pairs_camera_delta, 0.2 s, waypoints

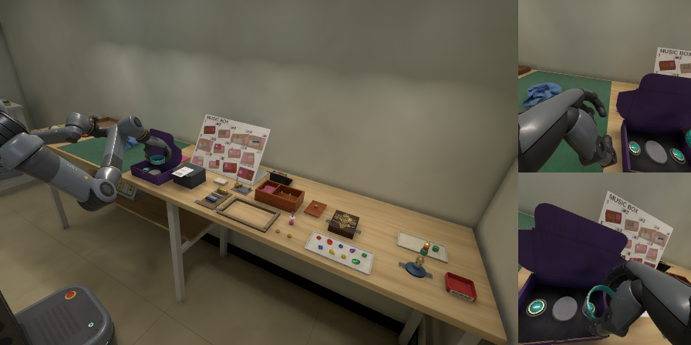R -492 -72 1263, -17 80 57, 81 -21 55, 62, tips 17 7 123, 27 84 125, 6 86 125, -15 79 121. L -687 -139 1328, 61 73 31, -9 45 -89, 20, tips 18 -21 107, 26 -71 109, 6 -43 74, -13 -40 67. Base. Camera 670, 7 -89 -45

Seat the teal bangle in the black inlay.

R: position x=-35 y=-1 z=+30 rotation rx=+0.2 ry=-2.2 rz=-1.1 grip=-15 thumb thumb_x=+2 thumb_y=+11 thumb_z=+0 index index_x=+0 index_y=-6 index_z=+0 middle middle_x=+0 middle_y=-4 middle_z=-1 ring ring_x=+0 ring_y=+0 ring_z=+0 | L: position x=+1 y=+1 z=+0 rotation rx=+0.0 ry=-0.2 rz=+0.2 grip=+1 thumb thumb_x=+0 thumb_y=+0 thumb_z=+1 index index_x=+0 index_y=+0 index_z=+0 middle middle_x=+0 middle_y=+0 middle_z=-1 ring ring_x=+0 ring_y=+0 ring_z=+0 | base forward=+0 left=+0 turn_left=+0.0
